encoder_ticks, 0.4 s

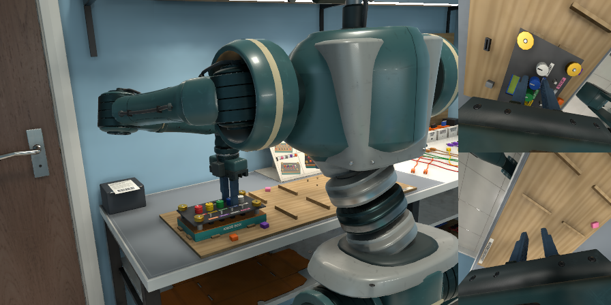R joints 62 60 -69 126 -104 95 106, 356 -230 124, 0 0 -100, 69 73 0, 27. L joints 83 30 -103 109 79 -77 3, 392 80 72, 0 0 -100, -98 -20 0, 27. Torso joints 413. Base. Camera -488 539 448, 86 -45 -24, -48 -88 -6
2748,2731,1260,3482,870,3124,3256,27,2998,2384,880,3286,2949,1173,2077,27,413,0,0,2048

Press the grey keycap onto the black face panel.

2748,2730,1259,3482,870,3125,3257,27,3021,2396,899,3290,2979,1151,2049,27,413,0,0,2048
